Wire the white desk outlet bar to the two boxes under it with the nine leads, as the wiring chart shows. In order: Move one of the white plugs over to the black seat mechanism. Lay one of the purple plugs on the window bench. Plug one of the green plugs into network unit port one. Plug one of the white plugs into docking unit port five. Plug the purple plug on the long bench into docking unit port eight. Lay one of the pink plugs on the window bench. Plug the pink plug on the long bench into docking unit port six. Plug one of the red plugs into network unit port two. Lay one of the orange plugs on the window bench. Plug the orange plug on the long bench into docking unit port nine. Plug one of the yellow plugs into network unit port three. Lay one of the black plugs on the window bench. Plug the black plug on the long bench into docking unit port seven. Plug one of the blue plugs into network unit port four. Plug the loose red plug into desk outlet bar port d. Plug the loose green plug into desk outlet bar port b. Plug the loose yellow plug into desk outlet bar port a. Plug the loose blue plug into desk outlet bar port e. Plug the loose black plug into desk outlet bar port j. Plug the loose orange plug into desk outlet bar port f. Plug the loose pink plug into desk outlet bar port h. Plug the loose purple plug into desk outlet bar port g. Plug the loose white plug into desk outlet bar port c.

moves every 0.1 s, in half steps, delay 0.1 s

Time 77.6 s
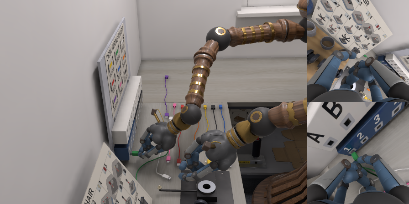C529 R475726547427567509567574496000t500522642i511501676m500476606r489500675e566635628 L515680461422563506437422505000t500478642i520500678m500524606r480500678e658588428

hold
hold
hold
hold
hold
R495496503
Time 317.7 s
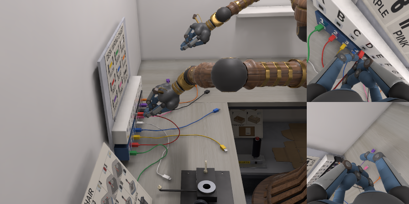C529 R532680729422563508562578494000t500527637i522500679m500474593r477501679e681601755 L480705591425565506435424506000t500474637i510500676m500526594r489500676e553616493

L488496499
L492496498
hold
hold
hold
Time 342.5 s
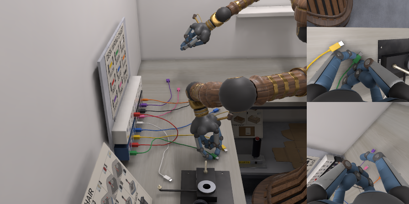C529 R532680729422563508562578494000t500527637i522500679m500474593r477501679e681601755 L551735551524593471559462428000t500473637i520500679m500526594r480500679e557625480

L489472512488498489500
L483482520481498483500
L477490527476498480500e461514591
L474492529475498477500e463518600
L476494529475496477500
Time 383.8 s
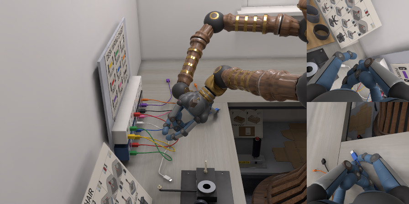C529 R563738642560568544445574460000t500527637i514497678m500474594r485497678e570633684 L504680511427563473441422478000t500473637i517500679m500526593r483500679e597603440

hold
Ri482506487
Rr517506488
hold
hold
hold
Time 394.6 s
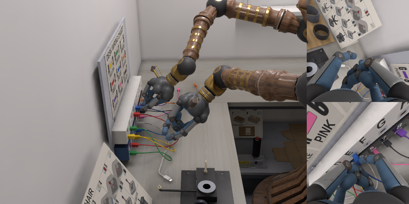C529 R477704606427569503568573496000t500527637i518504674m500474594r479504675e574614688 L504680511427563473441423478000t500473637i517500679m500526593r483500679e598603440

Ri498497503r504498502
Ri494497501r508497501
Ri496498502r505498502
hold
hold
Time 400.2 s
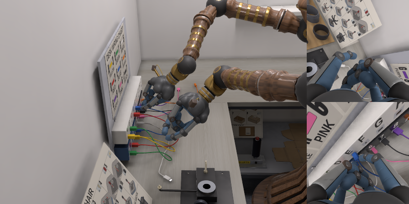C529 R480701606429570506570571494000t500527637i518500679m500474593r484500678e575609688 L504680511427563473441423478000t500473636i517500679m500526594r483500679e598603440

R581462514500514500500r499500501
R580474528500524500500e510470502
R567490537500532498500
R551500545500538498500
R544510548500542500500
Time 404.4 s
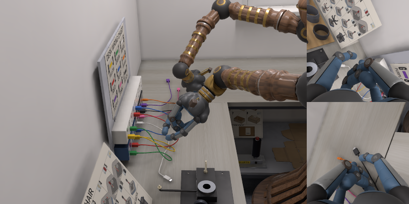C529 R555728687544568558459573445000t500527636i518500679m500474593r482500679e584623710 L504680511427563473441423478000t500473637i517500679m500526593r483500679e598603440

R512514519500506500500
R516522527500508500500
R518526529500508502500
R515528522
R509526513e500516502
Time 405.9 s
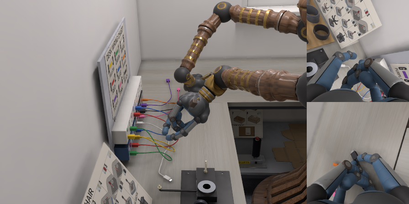C529 R559738694547568557456574449000t500527636i513497678m500474594r488497678e586629714 L504680511427563473441422478000t500473637i517500679m500526593r483500679e597603440

hold
hold
hold
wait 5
R505512503
R507510504
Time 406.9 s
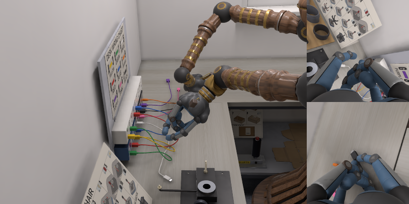C529 R559738694547568557456574449000t500527637i513497678m500474594r488497678e586629714 L504680511427563473441422478000t500473637i517500679m500526593r483500679e597603440

R509504506
R512498509
R512496511
R510494509i480504486r521504486
R507492506498498500500i480501486r520501486
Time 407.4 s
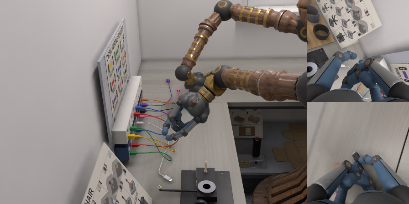C529 R560736696547568556456573448000t500527637i513506678m500474594r488506678e588627717 L504680511427563473441423478000t500473636i517500679m500526594r483500679e598603440

R502488500498494500500i480498487r520498487
R496478493500486500500
R491468487500480500500e492472484
R485460484500474500500e491464479
R480456481500468500500e489466477
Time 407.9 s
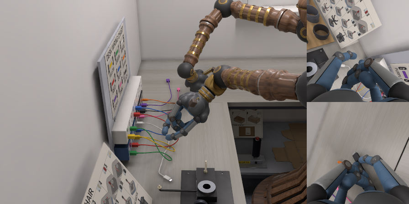C529 R558729694538569562464573442000t500527637i513505678m500474593r488505678e587621715 L504680511427563473441423478000t500473637i517500679m500526593r483500679e598603440

R478458480500466500500e489470477
R476464482502468500500e491468477
R474470481502468500500
R472472481500468500500
R473474483500470500500
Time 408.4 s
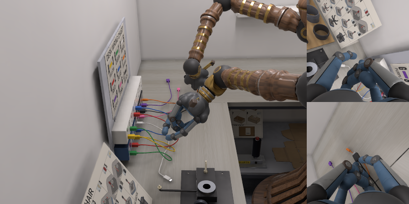C529 R550720688517568571484573434000t500527637i513505678m500474593r488505678e586612709 L504680511427563473441423478000t500473637i517500679m500526594r483500679e598603440

R475476484500472500500
R473476483500472500500
R473476485502470500500e497476485
R475476486501470502500e499472485
R475476484500470502500e502474490
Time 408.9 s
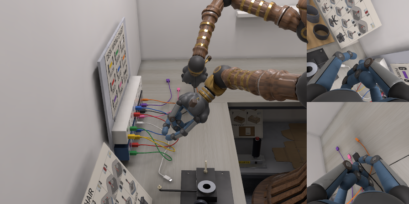C529 R541713684497567574503574433000t500527637i513505678m500474594r488505678e586605706 L504680511427563473441423478000t500473637i517500679m500526593r483500679e598603440

R475474486500470500500e504474491
R475476486500470500500e505480495
R473476485500472500500e508496510
R475476486500472500500e509510521
R474476488500470502500e513504522
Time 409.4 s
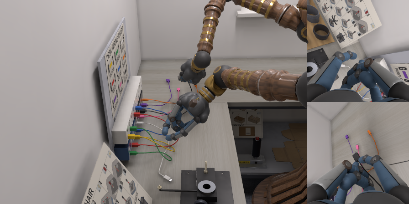C529 R532706679477567570521574436000t500527637i513505678m500474594r488505678e588601707 L504680511427563473441423478000t500473637i517500679m500526593r483500679e598603440

R475476486500470502500e513504522
R475476486501470502500e512512526
R472476487501470502500e514510526
R470476487500466502500e519514531
R467476484500464502500e523510534
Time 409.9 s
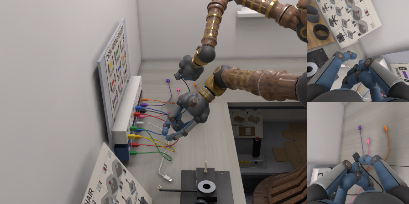C529 R523700674457567561538574445000t500527637i513505678m500474593r488505678e593602714 L504680511427563473441423478000t500473637i517500679m500526593r483500679e598603440

R467478484500462502500e524508535
R467482484500462502500e527522542
R472488487500464502500e527518540
R474492489500466502500e524506528
R474490489500468502500
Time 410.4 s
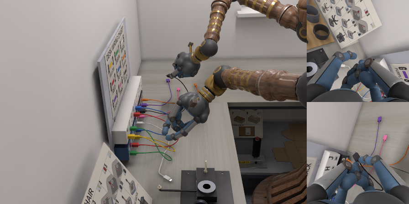C529 R514696669439566543554575461000t500527637i513505678m500474594r488505678e600604723 L504680511427563473441422478000t500473637i517500679m500526593r483500679e598603440

R476492490500470502500
R478492490500470502500
R476492490500470502500
R476492490498470501500
R476494490498470500500e524518528
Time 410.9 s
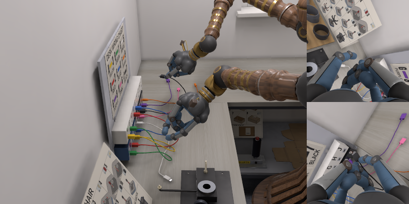C529 R506694665429566524562575478000t500527636i513505678m500474594r488505678e606602729 L504680511427563473441423478000t500473636i517500679m500526593r483500679e598603440

R473494491500472500500e523538534
R471498493500472502500
R470506495498476501500
R472512495498482501500
R474520498500490502500
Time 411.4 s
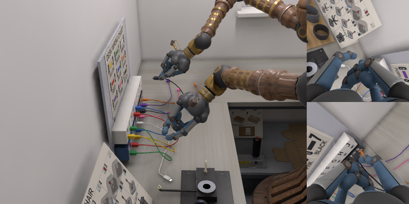C529 R497695663425566507565575493000t500527637i513505678m500474593r488505678e610608734 L504680511427563473441422478000t500473637i517500679m500526593r483500679e598603440

R473526502500496502500
R475530502
R475528502
R479526503
R483522502
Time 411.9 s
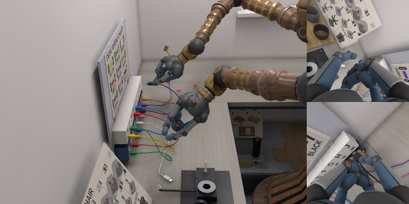C529 R490702663425566506565576494000t500527637i513505678m500474594r488505678e605616732 L504680511427563473441423478000t500473636i517500679m500526594r483500679e598603440

R489514502
R494508501
hold
hold
hold
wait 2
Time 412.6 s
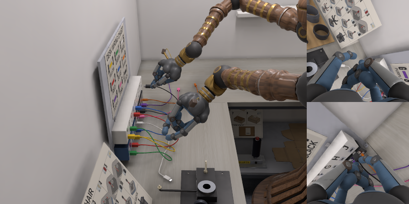C529 R488705663425565506565576494000t500527637i513505678m500474594r488505678e604618732 L504680511427563473441422478000t500473637i517500679m500526593r483500679e598603440

hold
hold
R496496501499498496500
R487492501498498493500
R481490502498498493500
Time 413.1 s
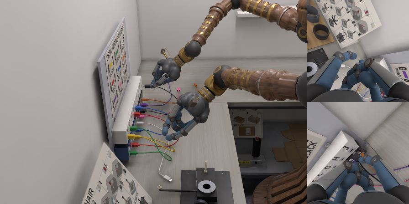C529 R486704663426567505567574494000t500527637i513505678m500474594r488505678e603616731 L504680511427563473441422478000t500473637i517500679m500526593r483500679e598603440

R481492502497498495500
R485492501
R491494502
R496496501500500500500
hold
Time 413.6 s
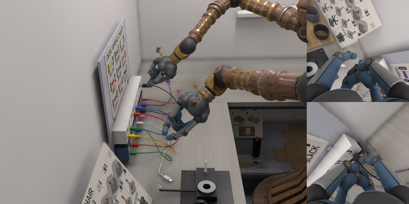C529 R483703663428569503569572493000t500527637i513506677m500474594r488506678e602614729 L504680511427563473441422478000t500473636i517500679m500526593r483500679e598603440

hold
hold
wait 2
R496498501
R491498502
R485496503
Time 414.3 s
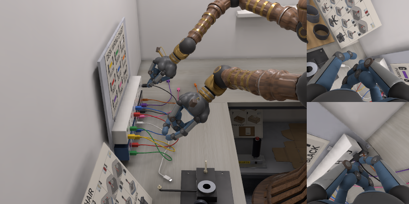C529 R483703663428570503569572493000t500527637i513507677m500474594r488507678e602614729 L504680511427563473441422478000t500473637i517500679m500526593r483500679e598603440

R479494503
R476492505
R477492503
R476494505
R476496505
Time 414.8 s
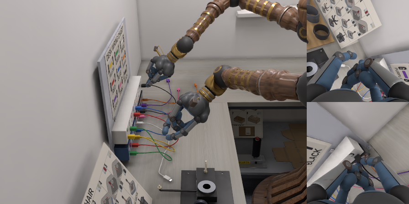C529 R480701663429570503570571493000t500527637i513514677m500474593r488514677e601613727 L504680511427563473441422478000t500473637i517500679m500526594r483500679e598603440

hold
hold
R489504502
R500508502
R506510501
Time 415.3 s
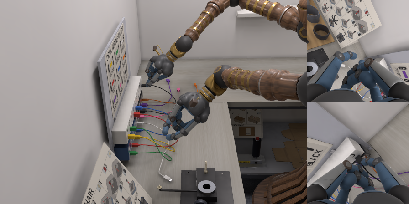C529 R480701663429570503570571493000t500527636i513514677m500474594r488515677e601613727 L504680511427563473441422478000t500473637i517500679m500526593r483500679e598604440

R508510500
hold
R502502500
hold
hold
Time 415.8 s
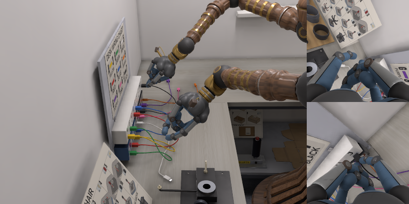C529 R481703663428570503569572494000t500527637i513507678m500474593r488507678e601614729 L504680511427563473441422478000t500473637i517500679m500526593r483500679e598603440

hold
Ri502500498r497500498
Ri511500500r489500500
hold
R502498500i512500501
Ri501497501r500497501
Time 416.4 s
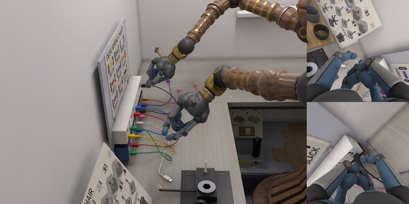C529 R481703663428569503569572494000t500527637i521507677m500474593r479507677e601614728 L504680511427563473441423478000t500473636i517500679m500526594r483500679e598603440

Ri496495501r504495501
Ri493495501r505495501
Ri495496501r503496501
hold
Ri498498500
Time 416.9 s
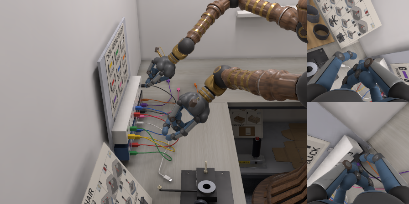C529 R481703663428569504569572494000t500527636i518501679m500474593r482501679e601614729 L504680511427563473441422478000t500473637i517500679m500526593r483500679e598603440

Ri497498500r502498500
Ri496498500r503498499
R502496500i496498499r504498498
R512482501i496499498
R525464500i497500497r503501498
R548454499500502500500i501501499r499501500e523458508
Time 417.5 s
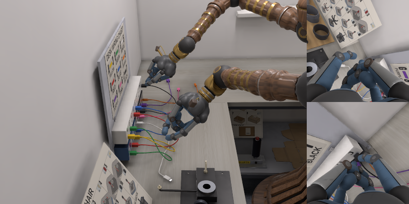C529 R483699664428569504569572493000t500527637i514499678m500474593r485499678e603611730 L504680511427563473441423478000t500473637i517500679m500526593r483500679e598603440

R566454498500504500500i503501501r498501501
R547470501
R516490502i502501501
hold
R502500500
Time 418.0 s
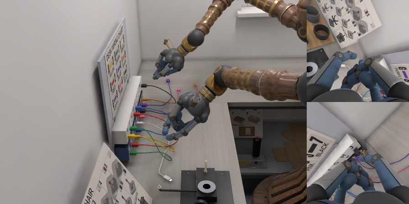C529 R492693663428569505569572492000t500527637i517500679m500474594r484500678e608605732 L504680511427563473441422478000t500473637i517500679m500526593r483500679e598603440

R516494504500504500500r499500500
R533488508500508500500
R543484508500512500500
R545484511500514500500
R547490520500520500500e509514513
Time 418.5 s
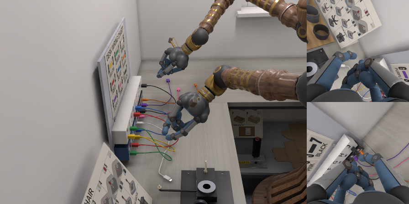C529 R500690665429569511568572487000t500527637i517500679m500474593r483500678e612602733 L504680511427563473441422478000t500473637i517500679m500526593r483500679e598603440

R552496531500530500500e506536518
R553500538502536500500e498524508
R550502541502538500500e491510496
R548502539502538500500
R548502539502538499500
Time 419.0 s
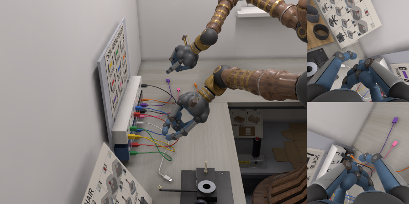C529 R514690676435569532560573466000t500527636i517500679m500474593r483500678e613607736 L504680511427563473441422478000t500473636i517500679m500526593r483500679e598603440

R548502540502540499500
R547502542502540499500
R548502540500540498500
R548502540500540498500
R546504540502538499500
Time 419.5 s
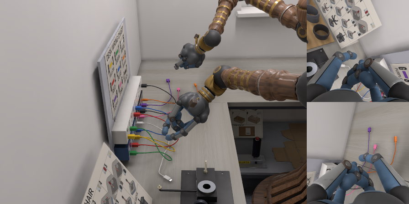C529 R527691687451569553545572448000t500527637i517500679m500474593r483500678e611608735 L504680511427563473441422478000t500473637i517500679m500526593r483500679e598603440

R545504542502538499500e487492486
R545502542502540499500e487484485
R545500542502540499500e492494492
R545504542500538498500e496508499
R545506544500538498500
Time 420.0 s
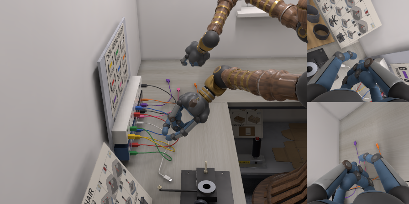C529 R540692699473568568524573436000t500527637i517500679m500474593r483500678e611606734 L504680511427563473441423478000t500473636i517500679m500526594r483500679e598603440

R543516541500538498500e496506499
R540534537500534498500e490498491
R529554526502524499500e480496483
R517572516502514500500e473520485
R508582508500508500500e473548493
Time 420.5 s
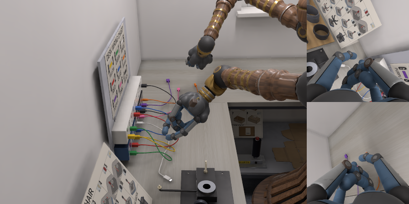C529 R549704708491568573507574433000t500527637i517500679m500474593r483500678e608608733 L504680511427563473441423478000t500473637i517500679m500526593r483500679e598603440

R506586501e472562495
R504584501e476562496
R502580500e477558492
R502562499
R502540499
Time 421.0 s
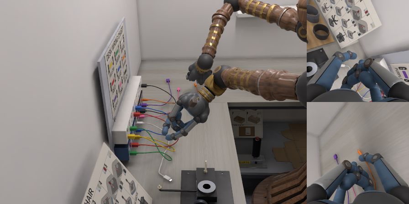C529 R550726708493568573507573432000t500527637i517500679m500474593r483500678e602623731 L504680511427563473441423478000t500473637i517500679m500526594r483500679e598603440

R502518499
R504506501
hold
hold
hold
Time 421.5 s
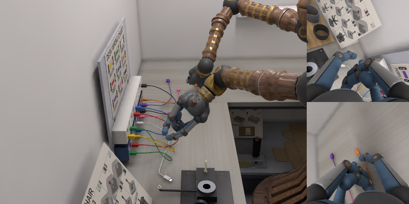C529 R550728708493568573507573432000t500527636i517500679m500474593r483500678e602625732 L504680511427563473441422478000t500473637i517500679m500526593r483500679e598603440

hold
hold
hold
R500504510496500499500
R501512521492500500500
R501520529490498500500
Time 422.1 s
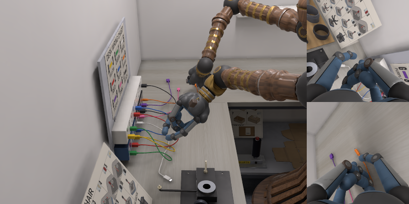C529 R550730710493570571507571430000t500527637i517500679m500474593r483500678e604625734 L504680511427563473441423478000t500473637i517500679m500526593r483500679e598603440

R502526533488498499500
R502526525
R501524513
R500518508
R500514508
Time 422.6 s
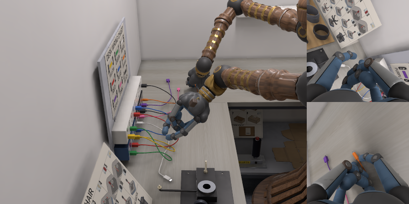C529 R550736715493574567508567427000t500527636i517500679m500474593r483500678e609628737 L504680511427563473441423478000t500473636i517500679m500526593r483500679e598603440

R502514507498500500500
R503518503i501502501r499502501
R503516503i503505503r498505503
R503514503i506510504r495510504
Ri508515505r494515505
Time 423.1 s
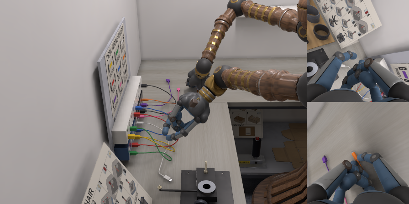C529 R549738715493574567508567427000t500527636i515495678m500474594r485495678e609629737 L504680511427563473441422478000t500473637i517500679m500526593r483500679e598603440

Ri510518505r490518505
Ri490513497r509513497
Ri478509485r522509485
Ri479509485
Ri484508488
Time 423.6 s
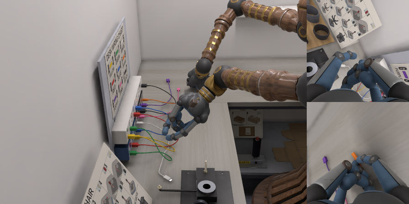C529 R549737716493574567508568427000t500527637i510498675m500474593r491498675e609629737 L504680511427563473441423478000t500473636i517500679m500526594r483500679e597603440

hold
hold
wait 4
R503510503
R502506507
R503500511
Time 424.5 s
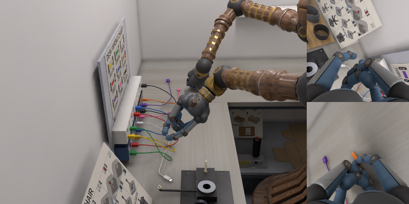C529 R549737716493574567508568427000t500527637i510499675m500474594r491499675e609629738 L504680511427563473441422478000t500473636i517500679m500526594r483500679e598603440

R503494513
R504490509e504488501
R504486501e499486498
R503472480502496500500i482501488r517501488
R501462463i481502487r518502487
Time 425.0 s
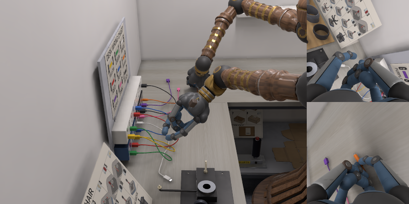C529 R549734717493574567509567426000t500527637i510507675m500474593r491507675e610625738 L504680511427563473441422478000t500473637i517500679m500526593r483500679e598603440

R503466462502496500500i481503486r519503486
R503476472
R501486486i480500486
Ri480498486
hold
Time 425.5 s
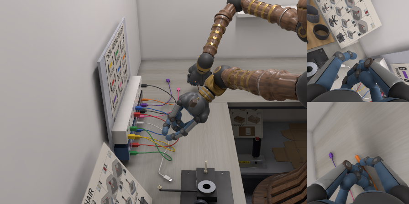C529 R549728710491573567510568427000t500527637i510511675m500474594r491511675e608622736 L504680511427563473441422478000t500473636i517500679m500526594r483500679e598603440

hold
hold
hold
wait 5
R501494486502496500500
R501486469504494501500
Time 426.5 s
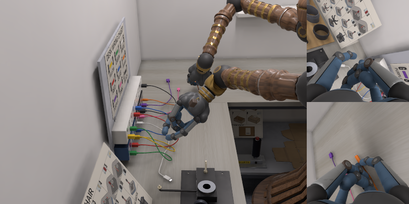C529 R549728709490573567511568428000t500527637i510511675m500474593r491511675e607622735 L504680511427563473441422478000t500473637i517500679m500526593r483500679e598603440

R501474445504492501500
R500466424506488501500e457488459
R499460409508486502500e445484446
R501458403508484502500e439466430
R501456403508484502500e436450415
